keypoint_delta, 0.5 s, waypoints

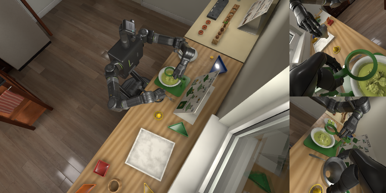R 9 1126 480, 0 100 0, 71 0 70, 85, tips 15 -4 125, 23 97 125, 6 97 126, -10 43 56, -22 42 51. L 167 1181 686, 0 100 0, 61 0 79, 15, tips 15 -31 124, 24 -60 125, 6 -61 125, -10 -43 56, -22 -41 51. Base. Camera 1387, -7 92 40, 100 8 0

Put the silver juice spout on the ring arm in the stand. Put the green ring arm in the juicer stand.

R500500501511499509490499489t500519502i498489502m500491500r500499500l500500500 L518512535486501489507500510t502479493i499510496m500510495r500500500l500500500 B500500500
